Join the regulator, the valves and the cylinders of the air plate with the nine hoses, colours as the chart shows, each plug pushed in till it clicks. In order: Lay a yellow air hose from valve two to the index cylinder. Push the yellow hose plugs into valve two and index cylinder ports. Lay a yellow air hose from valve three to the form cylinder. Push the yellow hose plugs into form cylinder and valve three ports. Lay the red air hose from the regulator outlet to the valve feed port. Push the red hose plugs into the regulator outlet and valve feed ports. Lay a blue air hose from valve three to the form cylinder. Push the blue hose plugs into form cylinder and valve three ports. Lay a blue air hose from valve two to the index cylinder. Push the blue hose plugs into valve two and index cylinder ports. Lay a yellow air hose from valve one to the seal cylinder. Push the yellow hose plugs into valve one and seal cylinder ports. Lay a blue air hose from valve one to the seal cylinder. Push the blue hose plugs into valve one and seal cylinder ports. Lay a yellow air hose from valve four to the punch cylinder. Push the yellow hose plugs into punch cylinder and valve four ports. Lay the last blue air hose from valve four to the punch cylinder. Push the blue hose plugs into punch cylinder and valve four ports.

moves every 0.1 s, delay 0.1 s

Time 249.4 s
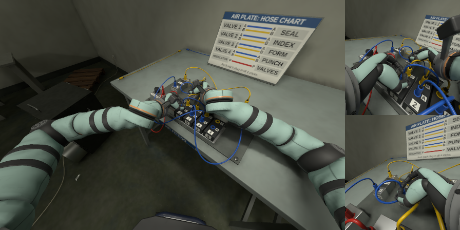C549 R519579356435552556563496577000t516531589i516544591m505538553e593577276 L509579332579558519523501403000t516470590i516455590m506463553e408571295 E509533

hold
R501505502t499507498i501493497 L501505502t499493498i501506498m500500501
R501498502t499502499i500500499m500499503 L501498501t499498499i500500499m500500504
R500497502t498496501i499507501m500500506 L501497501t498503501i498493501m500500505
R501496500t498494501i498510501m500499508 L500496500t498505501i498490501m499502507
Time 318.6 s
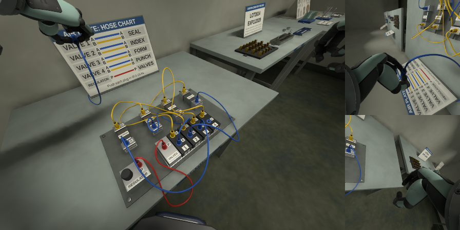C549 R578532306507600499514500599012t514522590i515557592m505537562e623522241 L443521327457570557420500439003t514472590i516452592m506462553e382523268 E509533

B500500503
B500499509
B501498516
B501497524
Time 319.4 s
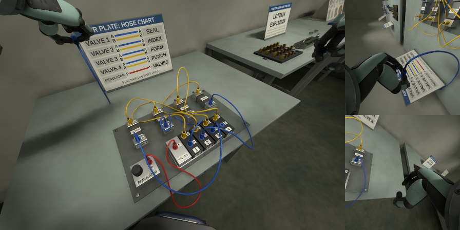C549 R578532306507600499514500599012t514522590i515557592m505537562e624522239 L442521327457570557420500439003t514472590i516452592m506462553e383523270 E509533

B502493559
B502492565
Lt502495498 B503492569
B503491573
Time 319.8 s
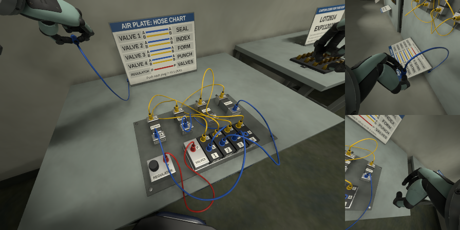C549 R578532306507600499514500599012t514522590i515557592m505537562e624522238 L442521327457571557420500439003t514473590i516452592m506462553e383523271 E509533

B503491576
B503491579
B503490581
B503490582
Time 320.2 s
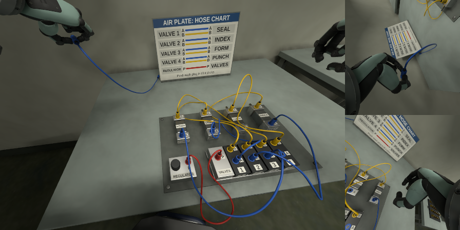C549 R578532306507600499514500599012t514522590i515557592m505537562e624522237 L442521327457570557420500439003t515473590i516452592m506462553e384523271 E509533

L500498498 B503490583
B503490582
B503490580
B503491578
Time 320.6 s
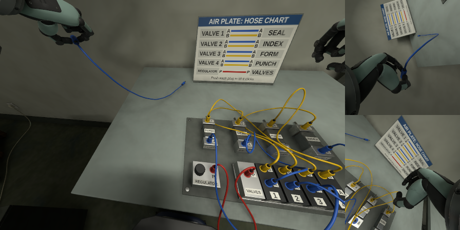C549 R578532306507600499514500599012t514522590i515557592m505537562e624522237 L442521326457570557420500440003t515473590i516452592m506462553e384523271 E509533

B503491576
B502491572
B502492567
B502492563
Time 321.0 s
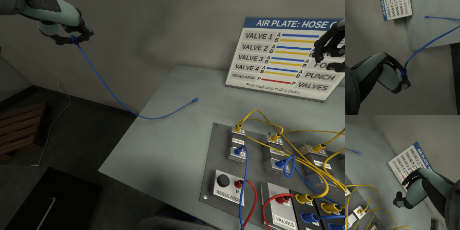C549 R578532306507600499514500599012t514522590i515557592m505537562e624522238 L442521326457571557420500440003t515473590i516452592m506462553e383523271 E509533

B502493557
B502494551
B502495544
B501495538
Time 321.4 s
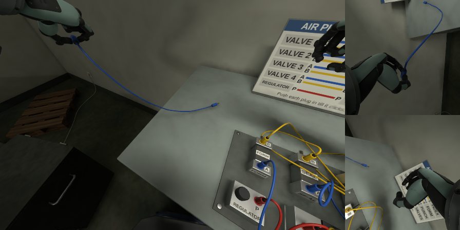C549 R578532306507600499514500599012t514522590i515557592m505537562e624522239 L442521326457570557420500440003t515473590i516452592m506462553e383523270 E509533

B501496530
B501497522
B500498515
hold
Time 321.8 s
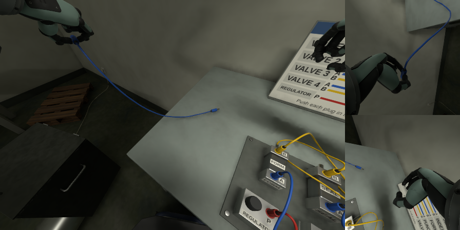C549 R578532306507600499514500599012t514522590i515557592m505537562e623522240 L442521326457570557420500440003t515473590i516452592m506462553e382523269 E509533

hold
hold
hold
hold
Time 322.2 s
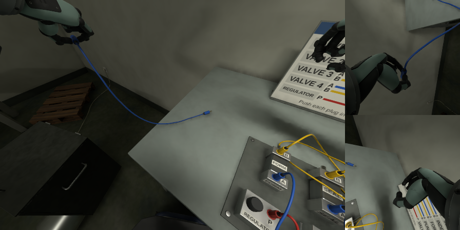C549 R578532306507600499514500599012t514522590i515557592m505537562e623522241 L442521326457570557420500439003t515473590i516452592m506462553e382523268 E509533

R489502504500498498500
R476506510500497497500
R465509515500496495500
R459512519500494494500
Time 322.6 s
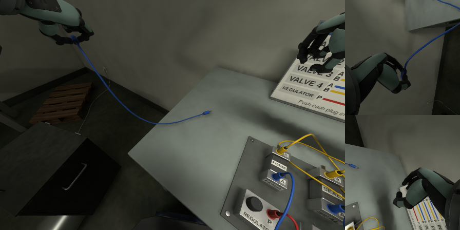C549 R572534310510599499512500599012t514522590i515557592m505537562e621522246 L442521327457570557420500439003t515473590i516452592m506462553e382523268 E509533

R455513520500493494500
R453513520500493494500
R453513520501493494500e464508539
R453514520501493494500
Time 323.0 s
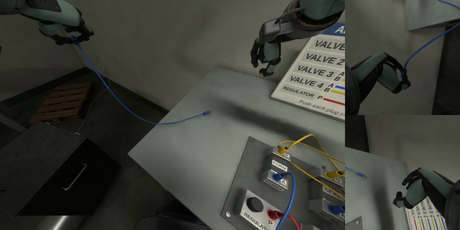C549 R552540319520598500502500600012t514522590i515557592m505537562e609521262 L442521326457570557420500439003t515473590i516452592m506462553e382523268 E509533

R454516521501494493500
R456518520501494491500
R469525515501495488500
R484532509502496485500e474519517
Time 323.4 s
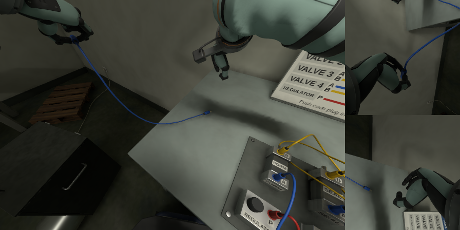C549 R533548328533594502492500600012t514522590i515557592m505537562e591523276 L442521326457571557420500439003t515473590i516452592m506462553e382523268 E509533

R497535504502498483500
R505536501502499482500
R508537499503499482500
R508537499502500482500
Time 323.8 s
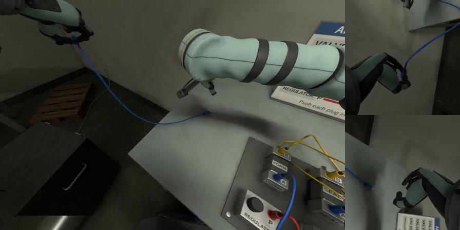C549 R533564331557582506490500599012t514522590i515557592m505537562e582529282 L442521326457571557420500439003t515473590i516452592m506462553e382523268 E509533

R507539499501500486500
R505540499501500491500e494527506
R503533499501500495500e496527504
R502524498
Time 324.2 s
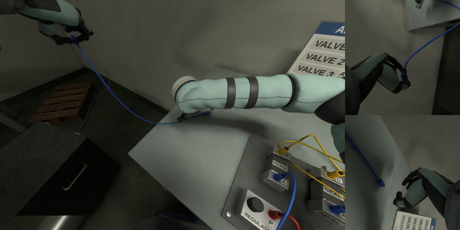C549 R536581331571570507490500599012t514522590i515557592m505537562e579537284 L442521326457571557420500439003t515473590i516452592m506462553e382523268 E509533

R501512498
hold
hold
hold
hold
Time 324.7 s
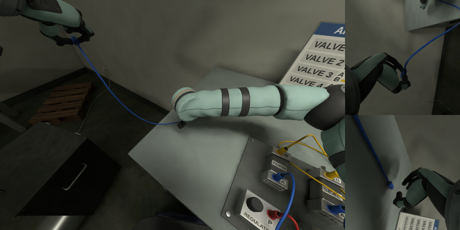C549 R536587331572569507490500599012t514522590i515557592m505537562e578542285 L442521327457571557420500439003t515473590i516452592m506462553e382524268 E509533

hold
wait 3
R499502497500499500500
R498507497500498500500
R499510497500497500500
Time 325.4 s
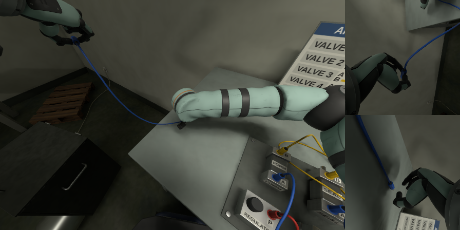C549 R536588331572569508489500599012t514522590i515557592m505537562e578543285 L442521327457571557420500439003t515473590i516452592m506462553e382524268 E509533

R500511497 Lt502495498i501506496
R500510497
R500508498
R500505499
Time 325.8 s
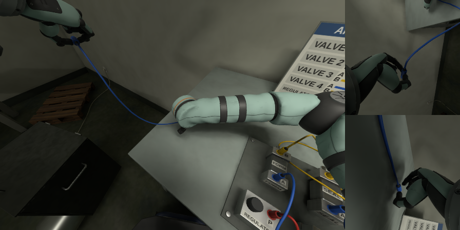C549 R535593330572569509487500599012t514522590i515557592m505537562e578546285 L442521326457571557420500439003t516473590i516452592m506462553e382523268 E509533

R501503499
hold
R501499498
hold
hold
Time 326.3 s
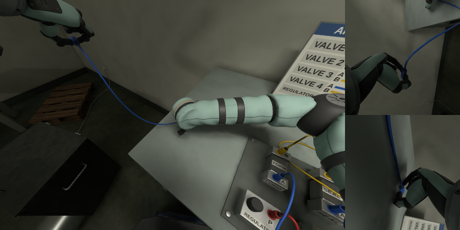C549 R535595330571569509487500599012t514522590i515557591m505537562e578548285 L442521327457571557420500439003t516473590i516452591m506462553e382524268 E509533

Rt500502500i500497500
Rt500505500i500495500
hold
Ri501495500
Ri501495500
Rt500501500i500495500
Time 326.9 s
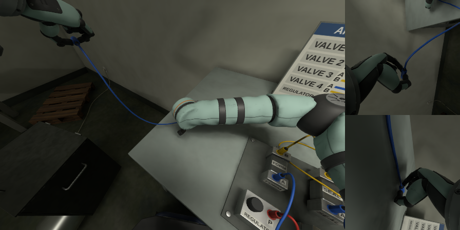C549 R535595330571569509487500599006t514526590i515553592m505536562e578548285 L442521327457571557420500439003t516473590i516452591m506462553e382524268 E509533

Rt500502500i500495500
Rt500500499i500498498
Rt501506497i501493496m501500498
Rt502511494i503489493m501500497
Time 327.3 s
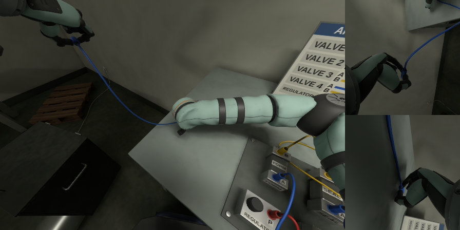C549 R535594330571569509487500599004t514527590i515550592m505536562e578548285 L442521327457571557420500439003t516473590i516452591m506462553e382524268 E509533

Ri502489493
Rt501512494i501487493m500500497
Rt501512495
Rt501511495i501489494m500500497
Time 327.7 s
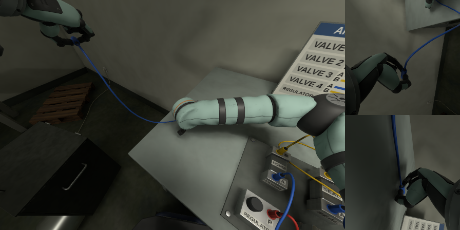C549 R535595330571569509487500599002t515528589i516549591m506536559e578548285 L442521327457571557420500439003t516473590i516452591m506462553e382524268 E509533

Rt502511495i501488493
Rm500500497
hold
R501494499t503510496i502489494m500500498 L504499501499500499500
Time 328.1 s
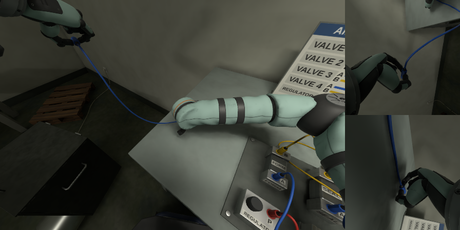C549 R535595330571569509487500599001t514529589i516548591m506536555e578548285 L442521327457571557420500439003t516473590i516452591m506462553e382524268 E509533

R501483499t502511495m500501498 L509500503496499496500
R502470499500500502500t501507497i501492496 L515502507493499493500
R503461499500500505500t501504499i501495498m500501499 L520504510491498491500
R505456500500501510500i501494497 L524505512490498489500
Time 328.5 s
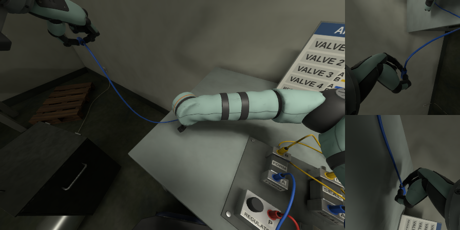C549 R535588330571570509487500599002t515529589i515549591m506537553e579543285 L446522329461576552421501439003t516473590i516452591m506462553e385524272 E509533

R506455501500501514500e519485492 L525506514489498488500
R508455501499502517500t500507497i501493496e520489491 L525506514488498487500
R509456501499502517500t501508496i502492495 L526506514488498487500
R508457501499501517500t501510495i502490494 L525506515489497487500
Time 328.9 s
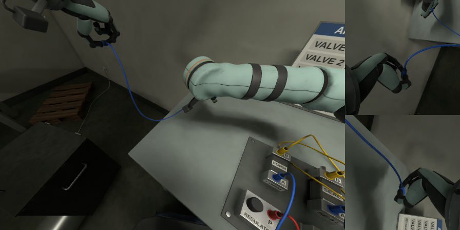C549 R537570331556583508488498599003t515528590i515549592m506538552e587535281 L457526334475590536424504436003t516473590i516452591m506462553e392525281 E509533

R508458501499501518500t501509496i502491495 L525507514489497487500t499494498
R509458501500502518500t500504498i501495497 L524507514489498488500t500492497i501507496
R509458501500502517500 L523506513489498489500t500493497
R508459501499502517500e508494494 L520505511491498490500t500494498i500506497
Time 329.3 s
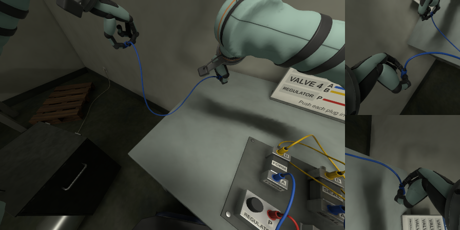C549 R540552332532595506491497600002t515528590i516549592m506538552e594529276 L468530341491598518427506432003t516473590i516452591m506462553e400527288 E509533

R507462501499501516500 L515504508494499492500
R506467500500501513500 L509502505496499494500
R505474500500501510500 L504499501
R503483499500501507500
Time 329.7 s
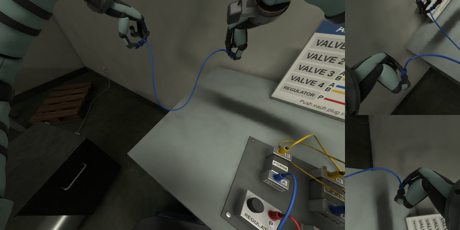C549 R542535332509600504494496600003t515528590i516548591m506538552e597525273 L475531344503600506430507429003t515473590i515452592m506462553e405529292 E509533

R501492498
R501497499
hold
R500499499
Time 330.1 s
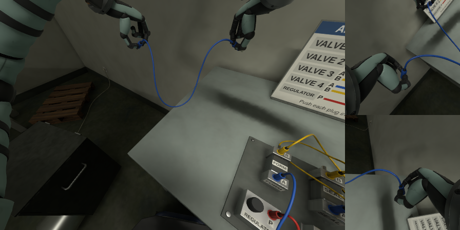C549 R542531333502600504495496600003t515528590i516548591m506538552e598524272 L475531344504600507430507429003t515473590i515452592m506462553e405529292 E509533

hold
hold
R499499498 L499498498
L498499499
L499499499
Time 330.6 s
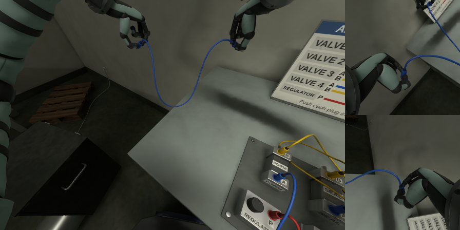C549 R542531333503600504495496600003t515528590i516548591m506538552e598524272 L475531344504600507430507429003t515473590i515452592m506462553e405529292 E509533

R500499499
hold
hold
B495500495
B485501485
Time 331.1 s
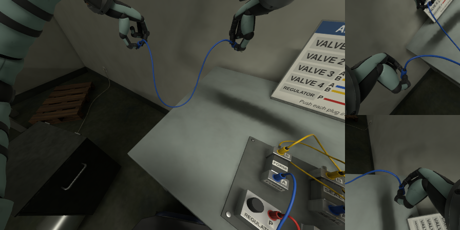C549 R542532333503600504495496600003t515528590i516548591m506538552e598524272 L475532344504600507430507429003t515473590i515452592m506462553e404529292 E509533

B474501474
B463502463
B454503454
B446504446
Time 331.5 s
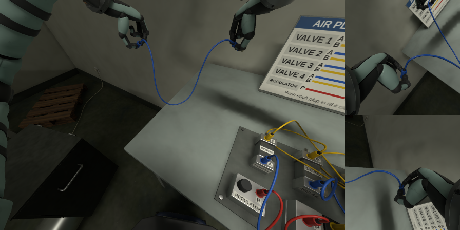C550 R542531332503600504495496600003t515528590i516548591m506538552e598523270 L475532343504600506430507429003t515473590i515452592m506462553e404528290 E509533

B441504440
B437505435
B435506433
B434506433
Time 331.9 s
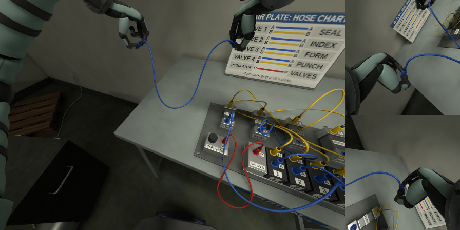C549 R542531332503600504495496600003t515528590i516548591m506538552e597524272 L475531344504600507430507429003t515473590i515452592m506462553e404529291 E509533

B437505436
B441504440
B447504447
B455503454
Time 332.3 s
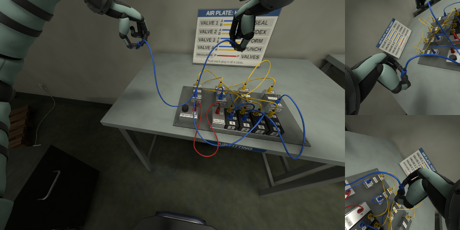C549 R542531333502600505495495600003t515528590i516548591m506538552e597524273 L475531345504600507430508429003t515473590i515452592m506462553e404529293 E509533

B465502463
B475501474
B486501486
hold
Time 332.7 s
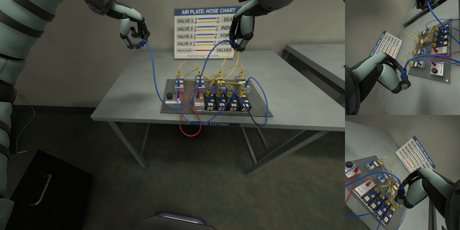C549 R542532333503600505495496600003t515528590i516548591m506538552e598524274 L475532345504600507430508429003t515473590i515452592m506462553e405530293 E509533

hold
hold
hold
hold
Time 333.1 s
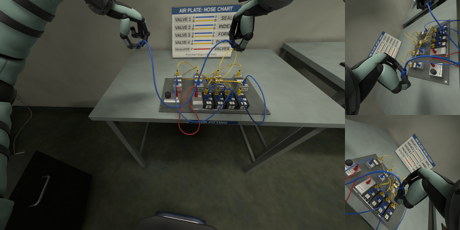C549 R542532333503600504495496600003t515528590i516548591m506538552e598524272 L475532345504600506430507429003t515473590i515452592m506462553e405529291 E509533

hold
Rt499505499
hold
hold
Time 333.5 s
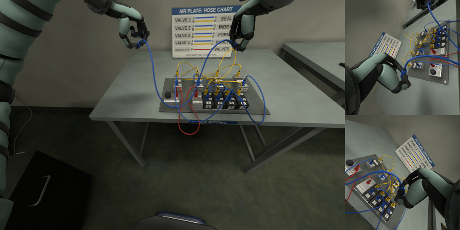C549 R542531333503600504495496600003t515528590i516548591m506538552e598524273 L475531344504600507430508429003t515473590i515452592m506462553e404529292 E509533

hold
hold
hold
hold
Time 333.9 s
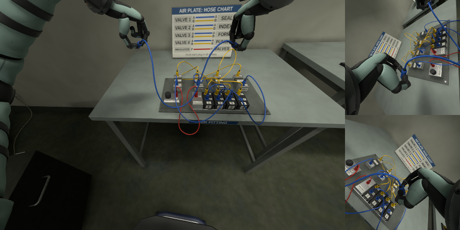C549 R542531333503600504495496600003t514527590i516548591m506538552e598524272 L475532344504600507430507429003t515473590i515452592m506462553e404529292 E509533

hold
R504501500501502504500 L512501502498499497500
R508502500502505507500 L525503506495497493500
R513504501503507510500 L536505509493495490500
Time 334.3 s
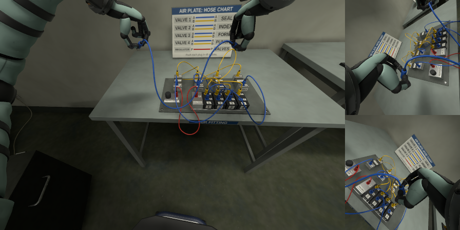C549 R543532333500600505496495600003t514527590i516548591m506538552e599525272 L477532345506600505431508429003t515473590i515452592m506462553e406529293 E509533

R515506501504508513500 L544507511492494487500
R516506502504509515500 L548508512491494486500t500493497i502507496
R516506502504509515500 L549509512491494486500t500491496i502508495
R516507501504509515500 L549509512491494485500t500490495i502509494
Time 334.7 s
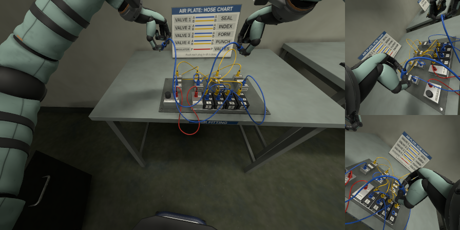C549 R548535334483598511510491599003t514527590i516548591m506538552e606530268 L495535350523597494438510422003t515473590i516452592m506462553e417532299 E509533

R515507501504509515500 L549509512491494485500t501489494i501511493
R515507502504510515500 L549509512491493485500t502488494i501512492
R515507502504510515500 L549509512491493485500t502488494
R515507501504509515500 L549510512491493485500
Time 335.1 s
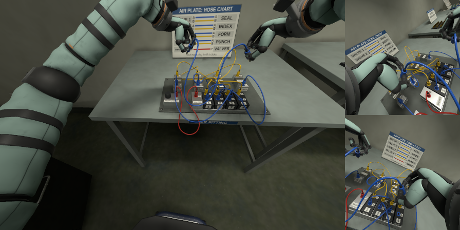C549 R554538336464591521526489596003t514527590i516548591m506538552e614537262 L517540355544588483448510415002t514472589i517452592m506462553e433537303 E509533

R515508501505509515500 L549510512491493484500
R515508502505510515500 L549510512491493484500
R514508502504510515500 L548511511491494485500
R513507501504509515500e508520488 L543519510492494487500
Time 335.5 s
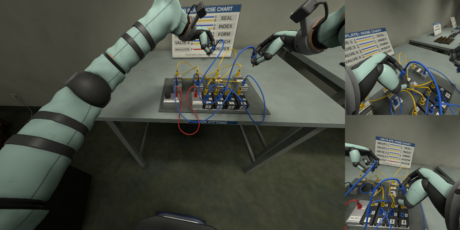C549 R560542337448579533542490590003t514527590i516548591m506538552e620544254 L540544361564573476458507410002t514472589i515452591m506462553e450542304 E509533

R513509501504509515500 L535528508494494489500
R512519502504509514500 L520537504496496493500
R510530502503507511500 L507542501
R505538501502504507500t502505497 L500539500500499498500t502490496i502511494
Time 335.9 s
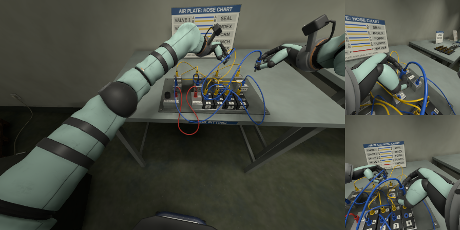C549 R566548339437563545556496583003t514527590i516548591m506538552e624552248 L555556365576560473465503406002t514472589i515452591m506462553e465548301 E509533

R500541499501502503500 L498532499t502494498i501507496
R499537499 L498526497t502495499i500506497
R499530499 L498520497
R499525499 L498511498
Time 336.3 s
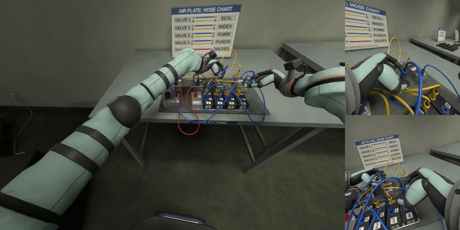C549 R568565340435558549559498581003t515528589i516548591m506538552e625563242 L556571365577558474466504406003t514473590i515452592m506462553e465558300 E509533

R499520499t500505499 Lt500493497i501507496
R499511499
hold
hold
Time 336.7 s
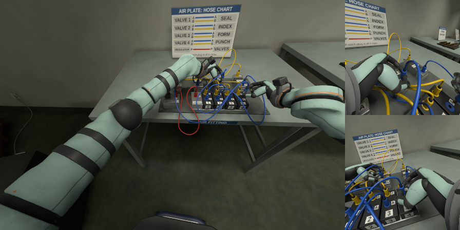C549 R568574340435558549559498581003t515527590i516548591m506538552e625569241 L556575365577558474466504406003t514473590i515452592m506462553e465560300 E509533

hold
hold
hold
L498498497
R498497499 L497498497
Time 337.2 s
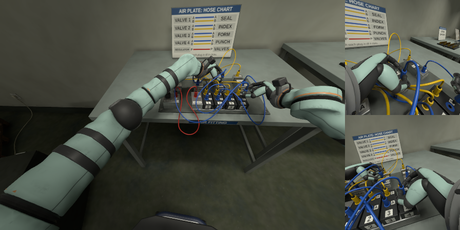C549 R568574340435558549559498581003t514527590i516548591m506538552e625569241 L556575365577558474466504406003t514473590i515452592m506462553e465559300 E509533

hold
hold
hold
R498501500499500502500 L497500497498500499500
R497503500498500504500 L496503497496500498500
